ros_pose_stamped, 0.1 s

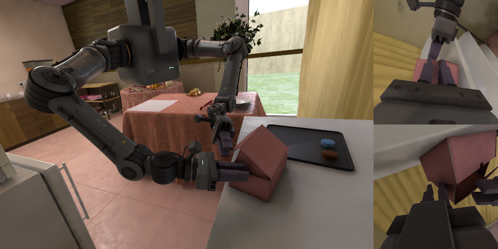R 638 -240 886, 75 64 -16, -62 77 14, 16. L 561 -189 904, 63 -74 -24, -36 -1 -93, 21. Base. Camera 800 -592 1184, -65 66 -37, 74 67 -11
right_pose: {position: {x: 0.6376, y: -0.2404, z: 0.8859}, orientation: {x: -0.210, y: 0.734, z: 0.265, w: 0.589}}
right_gripper: {position: 0.0160}
left_pose: {position: {x: 0.5610, y: -0.1887, z: 0.9045}, orientation: {x: -0.374, y: 0.691, z: -0.604, w: 0.131}}
left_gripper: {position: 0.0205}
base: {forward: 0.0000, left: 0.0000, turn_left: 0.000}

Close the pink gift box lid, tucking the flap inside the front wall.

right_pose: {position: {x: 0.6373, y: -0.2405, z: 0.8849}, orientation: {x: -0.211, y: 0.735, z: 0.264, w: 0.588}}
right_gripper: {position: 0.0159}
left_pose: {position: {x: 0.5741, y: -0.1883, z: 0.9030}, orientation: {x: -0.354, y: 0.688, z: -0.614, w: 0.154}}
left_gripper: {position: 0.0199}
